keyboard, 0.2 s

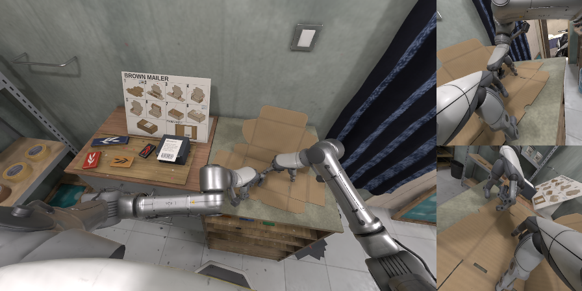R 251 658 378, 0 100 1, -95 0 32, 74, tips 9 -10 133, 16 112 134, 7 47 80, -11 43 72. L 137 635 303, 31 95 -8, -75 19 -63, 30, tips 14 -19 122, 17 -83 124, 6 -47 80, -10 -43 71. Base. Head 15 50. Camera 1540, 0 77 64, 100 0 0

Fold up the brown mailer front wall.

R> x15 L> a4 f12 s1
